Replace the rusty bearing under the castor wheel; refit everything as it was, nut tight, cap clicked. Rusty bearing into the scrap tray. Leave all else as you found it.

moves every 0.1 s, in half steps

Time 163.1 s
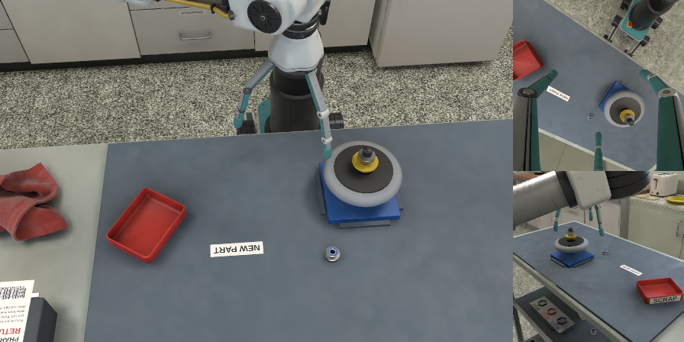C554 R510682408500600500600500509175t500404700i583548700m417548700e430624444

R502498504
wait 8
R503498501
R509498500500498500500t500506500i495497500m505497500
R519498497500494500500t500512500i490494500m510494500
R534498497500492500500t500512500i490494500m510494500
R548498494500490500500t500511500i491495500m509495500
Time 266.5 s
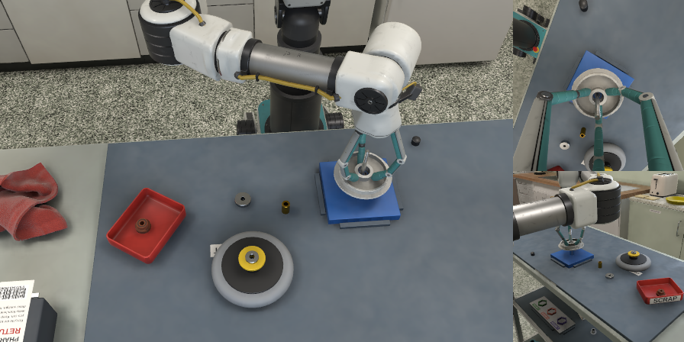C554 R545711400501600499506499400030t500477698i519511699m483510698e461647429

R501542502i482490494m516490495
hold
hold
hold
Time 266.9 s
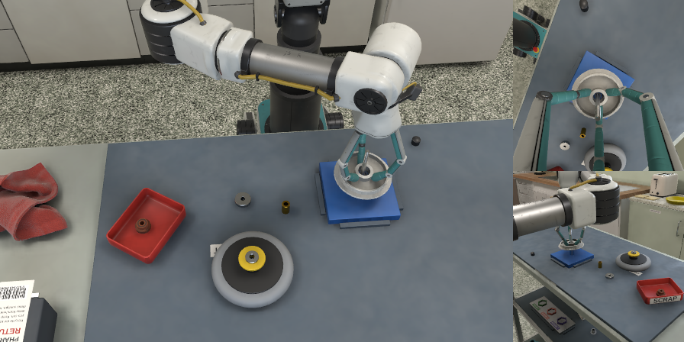C554 R545712400501600500506500400030t500478697i518512699m484511697e461648429

R500526500
R501514502
R501502502
R501494502
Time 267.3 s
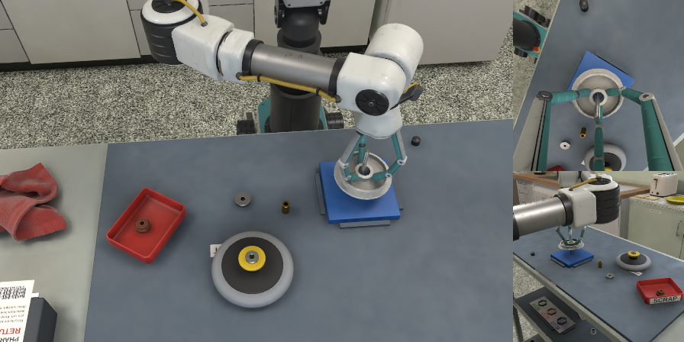C554 R545711400500600500506500400030t500477698i518511699m483511697e462647429

R499490503
R500490504
hold
R500496504
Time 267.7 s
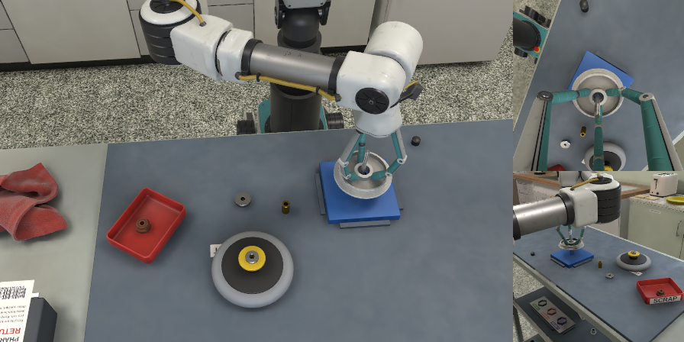C554 R545710400500600500506500400030t500477698i518511699m483510699e461647429

R500502504
R501510502
R502516504
R502524504i484489494m517491494
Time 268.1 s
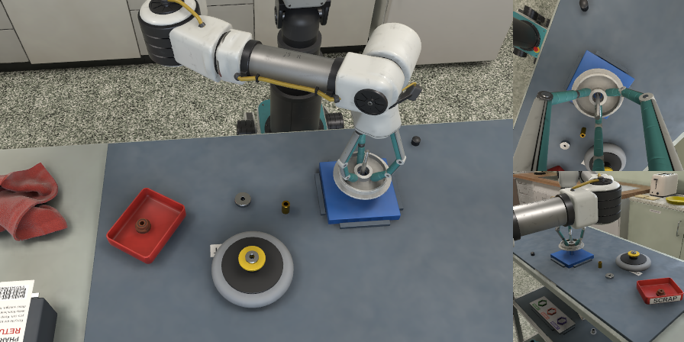C554 R545711400501600500506500400030t500477698i518512699m483510699e461647429

R502530504
R501536502
R501532502
hold
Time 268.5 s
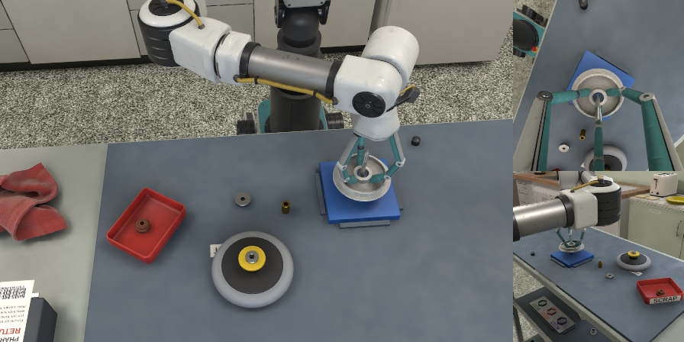C554 R545713400501600499506499400030t500477698i518512698m483511698e460648429

hold
R501526502t500510498i487492496m512492496
Rt500503499i496497499m504497499
Rt500499500i501500500m499500500
Ri501500501m499501501
R501522502t500498501i502501501m499501501
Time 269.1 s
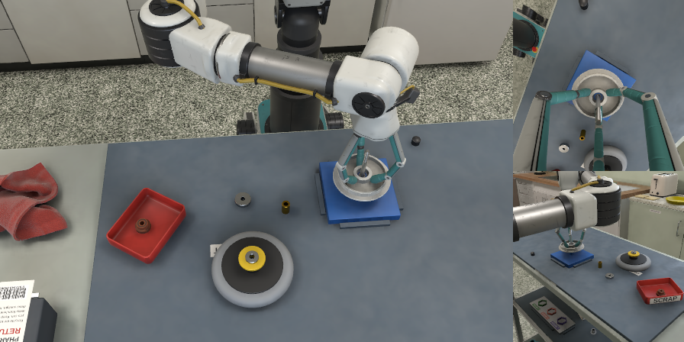C554 R545713400501600499506499400031t500477697i518512697m482511697e461649429

R501506502
R501486502
R501456502m499500501
R502424504e502458504
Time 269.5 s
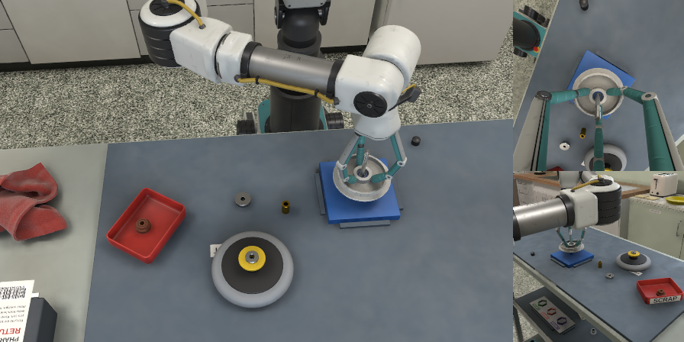C554 R545711400500600500506500400035t500475698i520513699m481512698e461648429

R503400505e509442505
R502394504i502500500m498501500
R494398501t500499501i502500501m497502501
R482406495i502500501
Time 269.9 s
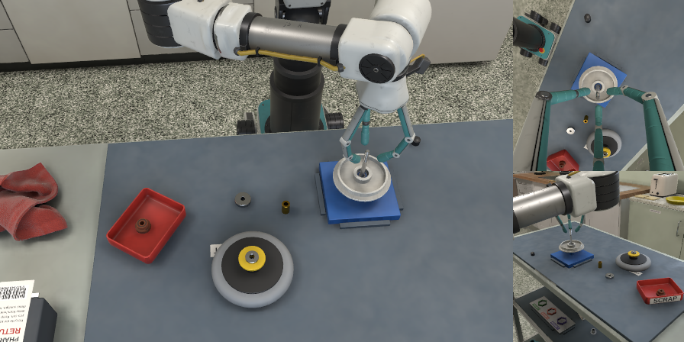C554 R544694400500600500506500400038t500474699i522513699m479513699e462638430

R446446486t500499501m498501501
R413492476i501500500
R387538469
R379564466m499500500
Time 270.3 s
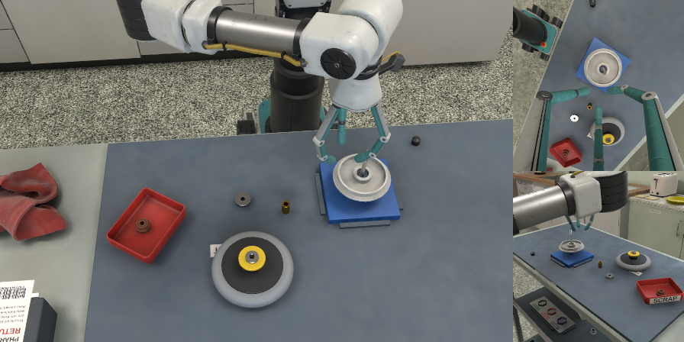C554 R530693396501600500506500400040t500474700i523513699m478513699e453637432

R384580468
R392590471
R411596477
R429596482
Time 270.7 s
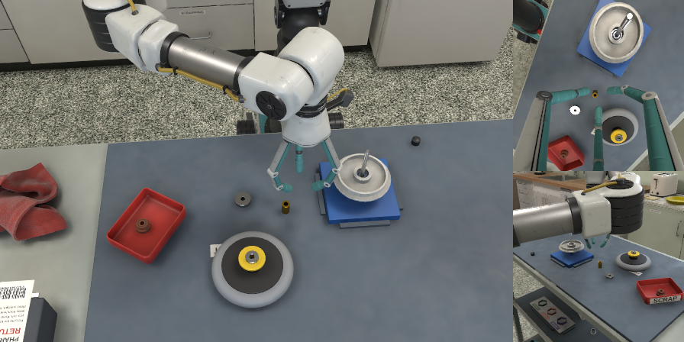C554 R513707391501600500506500400040t500474700i523513699m477513699e438645436

R456580488
R477558494
R493534499
R499518503
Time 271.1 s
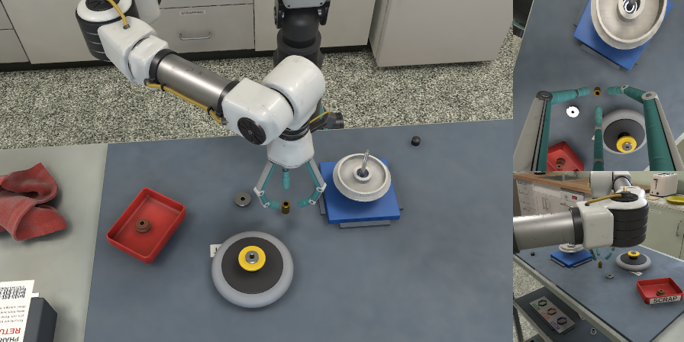C554 R508717390500600500506500400040t500474700i523513699m477513699e433651437

hold
hold
hold
hold
R502512504t500505500i496498500m504498500
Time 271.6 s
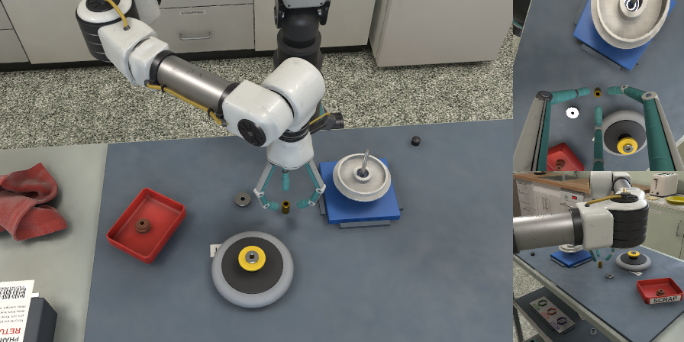C554 R508718390500600500506500400040t500474700i523513699m477513699e433651437

R502526504
R500536504i496498500m504498500
R500534504t500504499i495497499m505497499
R502522504t500500499i499500500m501499500
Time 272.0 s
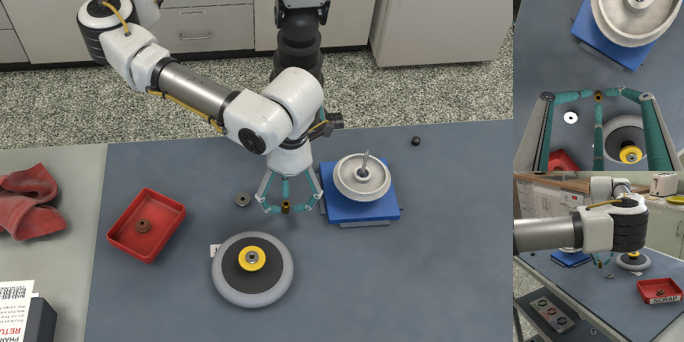C554 R508723390500600500506500400027t500480699i517510699m483510699e433654438

Rt500499500
hold
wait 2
Rt500505500i497497500m504498500
hold
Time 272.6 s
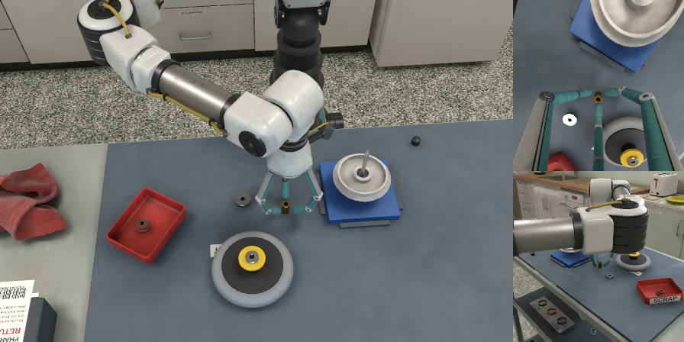C554 R508724390500600500506500400028t500479699i518511699m482510699e433654438

Rt500505500i496498500
Rt500505500i496498500m504498500
Ri496498500
Rt500505500i496498500m504498500
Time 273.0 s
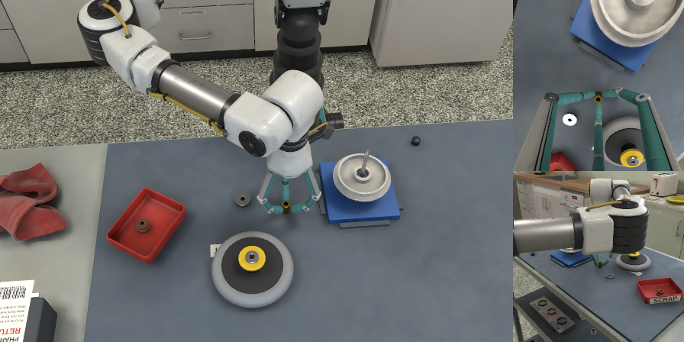C554 R508724390500600500506500400016t500486699i513507699m488507699e433654438

Rt500505500i496498500m504498500
Rt500500501i496498500m499500500
Rt500502499i498499499m502498499
Rt500506497i493496497m508495497
